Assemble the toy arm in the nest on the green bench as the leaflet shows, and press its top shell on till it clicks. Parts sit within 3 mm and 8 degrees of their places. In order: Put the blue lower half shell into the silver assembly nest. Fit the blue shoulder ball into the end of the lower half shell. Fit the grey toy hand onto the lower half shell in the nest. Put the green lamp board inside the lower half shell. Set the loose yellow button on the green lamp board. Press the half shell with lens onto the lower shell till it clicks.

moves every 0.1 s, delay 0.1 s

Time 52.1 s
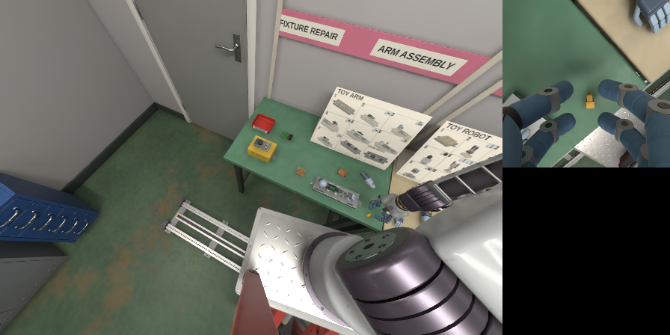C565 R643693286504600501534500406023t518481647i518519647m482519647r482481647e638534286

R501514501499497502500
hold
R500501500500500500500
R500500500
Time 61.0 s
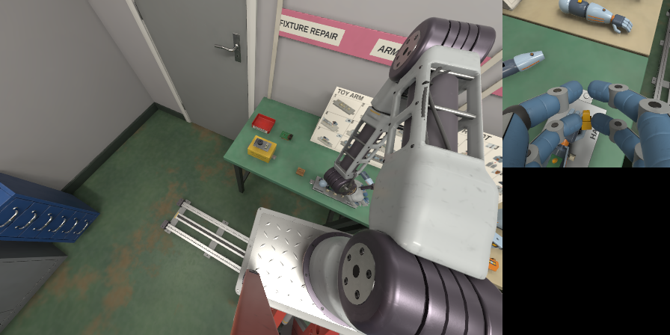C565 R620683301574567492489500401004t518490645i518509645m482512645r482488645e589551333

R467503523495516474500
R467503524493516475500
R467504524492515476500
R469505523492514480500
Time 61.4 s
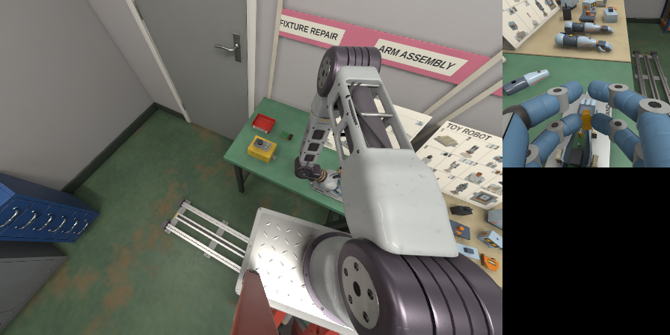C565 R608683310589535470468500405004t518490645i518509645m482512645r482488645e556565342

R471507521493512483500
R480512516495508488500
R488516509496505493500
R496512503
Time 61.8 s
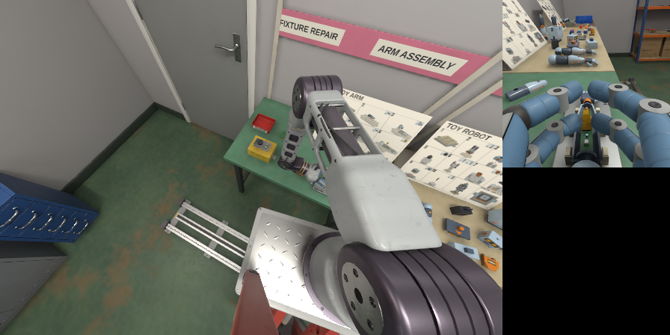C565 R598686318589512456455500411004t518490645i518509645m482512645r482488645e543582341

hold
R500501500
hold
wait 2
R501501500500500499500
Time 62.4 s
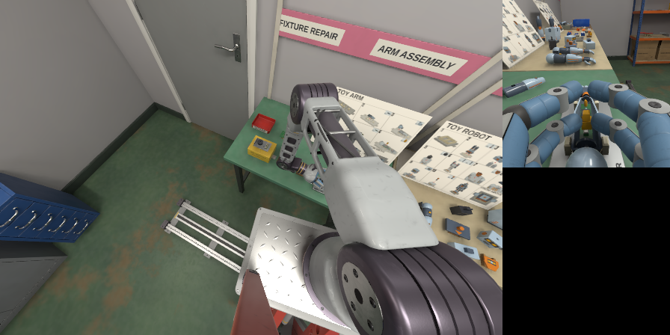C565 R597688318588511454454500411004t518490645i518509645m482512645r482488645e543587341

R501503500
R501505500501499499500
R501505500
R501505500
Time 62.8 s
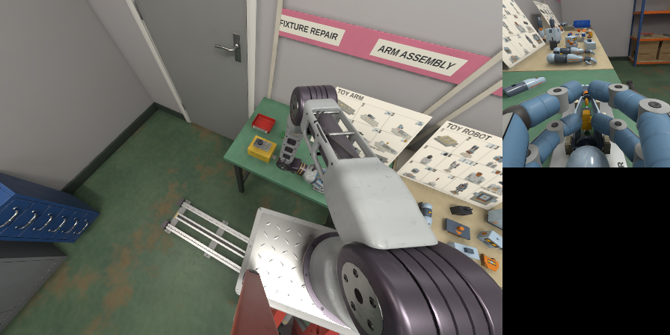C565 R598690318589510455455501411004t518490645i518509645m482512645r482488645e543589340

R500504500
R500503500
hold
hold
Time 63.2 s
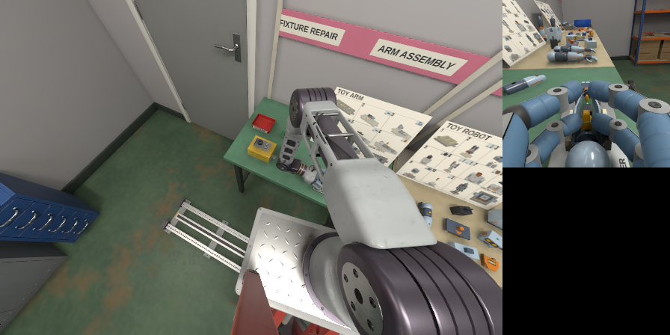C565 R598691318589510455455501411004t518490645i518509645m482512645r482488645e543590340

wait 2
R499500500
hold
Rt500498500i500502501m500499500r500501500
Rt500495501i500506502m500503501r500497501
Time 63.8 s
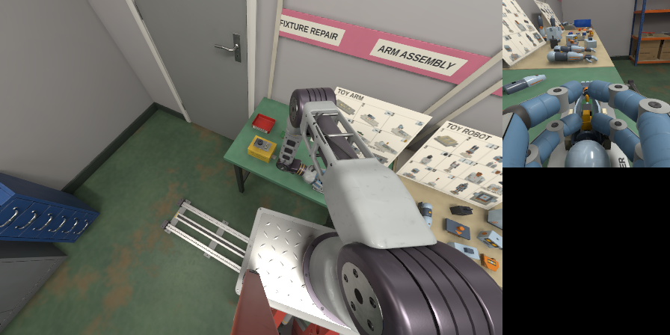C565 R598691318589510455455501411004t518490645i518509645m482512645r482488645e543590340

Rt500493501i500509502m500506501r500494501
Rt500494501m500506501r500494501
hold
hold
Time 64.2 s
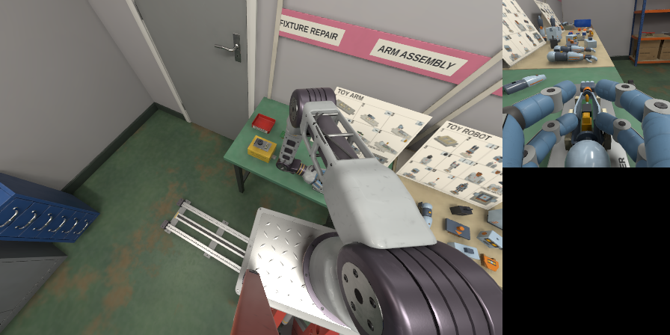C565 R598691318589510455455501411019t518483647i518517647m482517646r482483647e543590340

hold
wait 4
R502490499500498500500
R505480500500495501500t500498500i500501500m500502500r500499500
R515478501501487503500t500495500i500505500m500505500r500495500
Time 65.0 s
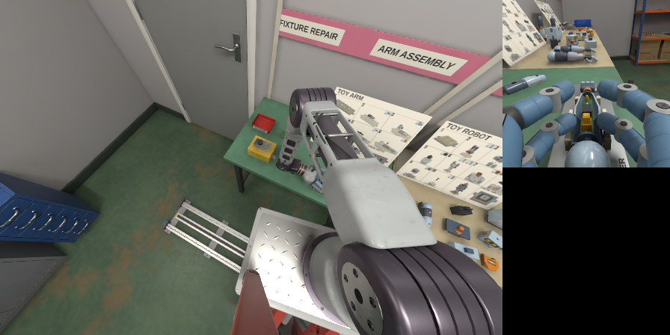C565 R598690318589510456455501410021t518482647i518518647m482518647r482482647e543589340

R524484503502479504500t500492500i500508500m500508500r500492500
R529491502502473506500t500491500i500510500m500509500r500491500
R529496503501471507500i500507500r500493500
R529499502500469507500
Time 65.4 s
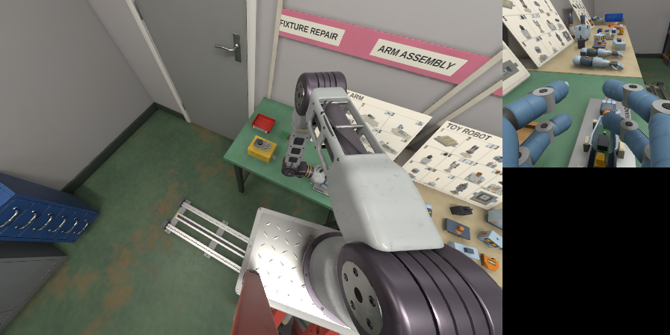C565 R607683319597516480479501402035t518474647i518525647m482525647r482475647e546579342

R528499502499469507500
R527499502498469507500
R526499503498469507500
R525500503498469507500
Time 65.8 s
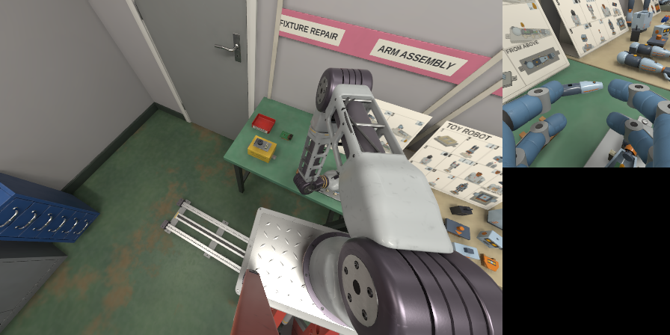C565 R618683321594527520521499402042t518471647i518529647m482529647r482471647e562578341

R524500503497470507500
R523500503496471506500
R524499503496471505500
R524498503496471504500
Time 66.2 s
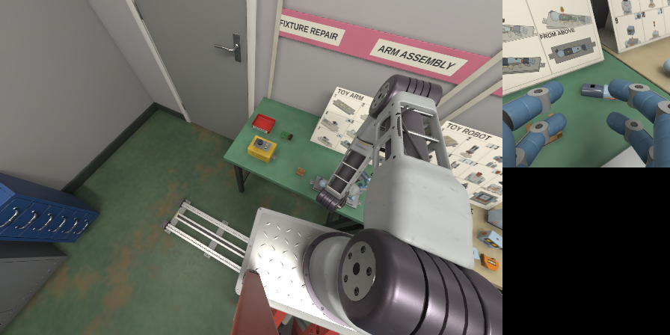C565 R626684324576538553558500418042t518471647i518529647m482529647r482471647e600577330

R526498504495470504500
R527498506494468503500
R528498506494466503500
R528499506493466502500
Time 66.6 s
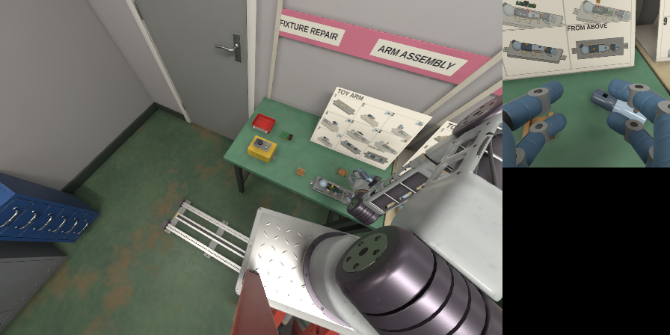C565 R634684326547546575585500447042t518471647i518529647m482529647r482471647e634568301

R530499506492466502500
R532500507491466501500
R533502506491467499500
R531507506492469498500
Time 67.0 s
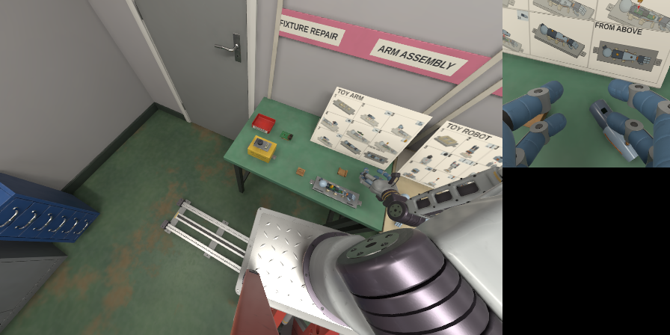C565 R643683329508554584600500491042t518471647i518529647m482529647r482471647e646555280

R525512506493473498500
R517518504494479499500
R508520503496486499500
R502518501498492499500
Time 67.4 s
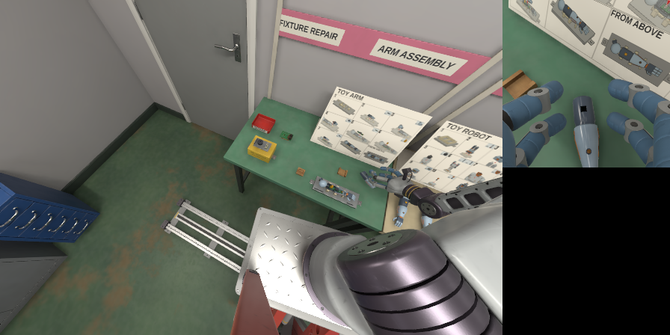C565 R653688331479562575596499528042t518471647i518529647m482529647r482471647e648556276

hold
R500503500500499500500
hold
hold
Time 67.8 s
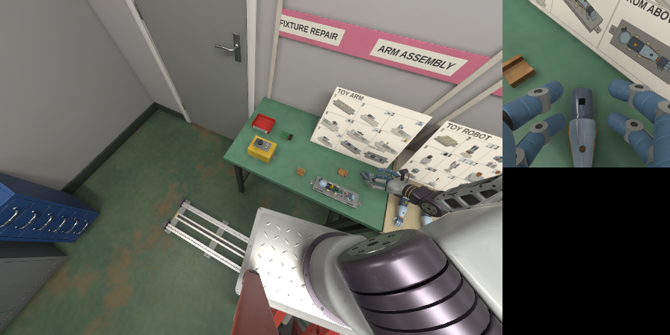C565 R653693331474564572594499535042t518471647i518529647m482529647r482471647e648561277

R497504500499499500500
R496509501498499500500
R496512501
R497512501
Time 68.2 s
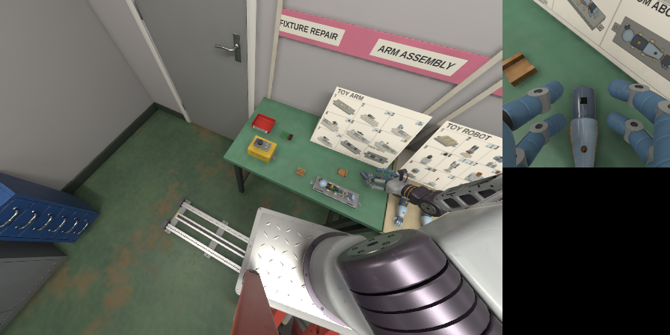C565 R653695331473565571593499536042t518471647i518529647m482529647r482471647e648562277

R498511500
R500509500
hold
R500502500
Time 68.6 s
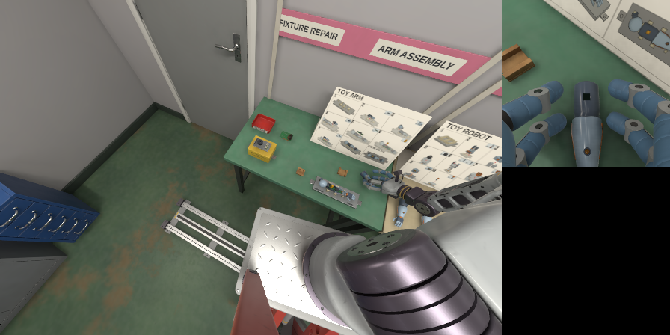C565 R652699331473565571593500536042t518471647i518529647m482529647r482471647e648566278

hold
Rt500504500i500496500m500496500r500504500
Rt500505500i500495500m500495500r500505500
Rt500505500i500495500m500495500r500505500
Rt500505500i500494500m500495500r500505500
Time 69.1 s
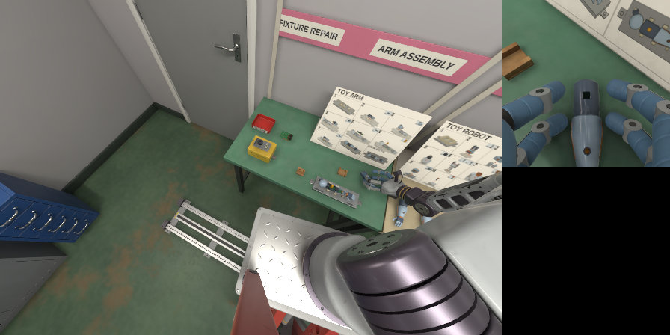C565 R652699331473565571593500536037t518474647i518526647m482526647r482473647e648567278

Rt500505500i500495500m500495500r500505500
Rt500509497i500487496m500487496r500513496
Rt500501500i500499500m500499500r500501500
Rt500505498i500492497m500491497r500509497
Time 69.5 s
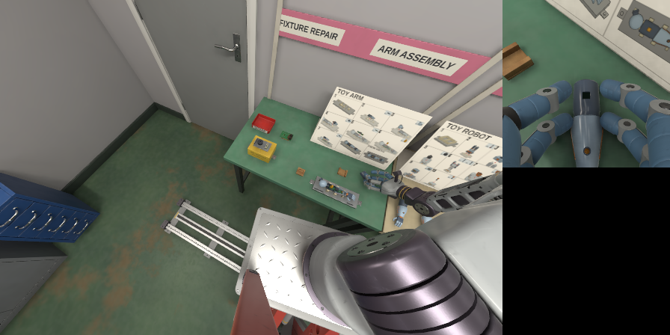C565 R652699331473565571593500536023t518481646i518519646m482521647r482479647e648567278

Rt500497501i500504501m500499500r500501500
Rt500498501i500503501r500502500
hold
Rm500498500
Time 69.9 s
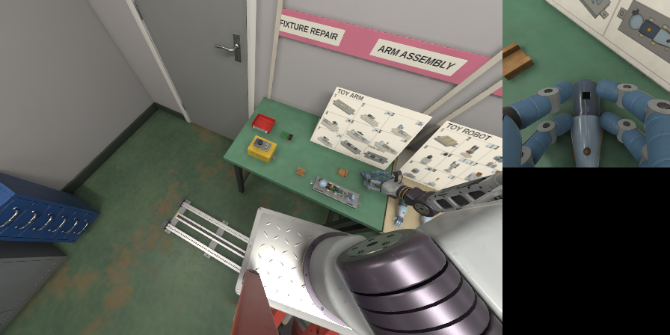C565 R652699331473565571593500536022t518481646i518518646m482521647r482478647e648567278

Rr500503500
R500498500m500497500
R500490500500499500500r500504500
R499479499500498500500
R493467498500493500500m500496499r500504499
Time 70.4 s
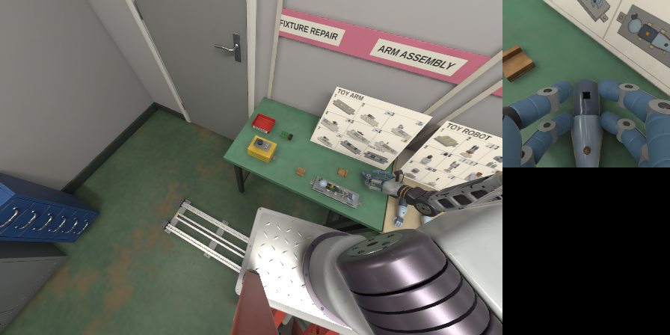C565 R652697331473565571593500536024t518480647i518520646m482521647r482479647e648565278

R484462495500488500500
R468471490500482501500
R453484485500477501500m500495499r500504498
R444495483500474501500
